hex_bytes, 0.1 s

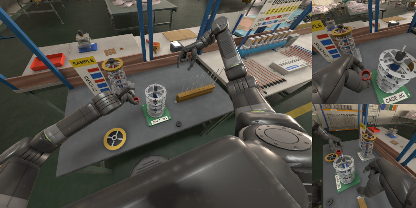R 157 357 505, -20 86 -46, -91 1 41, 29, tips 15 17 125, 15 77 126, 7 44 74, -10 40 66, -21 39 60. L -114 463 353, 45 87 20, 40 0 -92, 17, tips 15 -23 124, 15 -67 125, 6 -44 69, -10 -41 61, -21 -40 55. Base. Head -21 54. Camera 686, 0 82 57, 100 0 0

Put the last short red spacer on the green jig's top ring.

800800800800800800B338008008008008008008008008008008008008008008008EB7C67887F37FC833FA1800800800800800800800800800800800800800800800800800800800800
